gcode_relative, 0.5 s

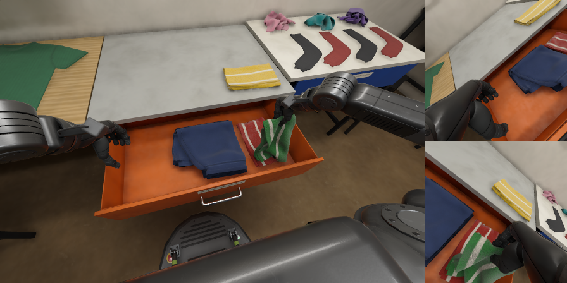R 422 -363 199, -11 2 -99, 99 0 -11, 3, tips 9 32 124, 21 49 125, 2 50 127, -13 49 122, -28 49 109. L 376 167 264, -17 -9 -98, -97 19 15, 61, tips 15 -9 124, 21 -85 125, 4 -85 125, -12 -85 121, -28 -87 109. Base. Head -14 52. Camera 124 -19 651, 50 -15 -85, -24 -97 3

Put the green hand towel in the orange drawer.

T1 G91 G1 X29.3 Y2.4 Z-20.1 A0.0 B0.0 C0.0 S0.0
T2 G91 G1 X0.3 Y0.1 Z-0.1 A0.0 B0.0 C0.0 S60.5
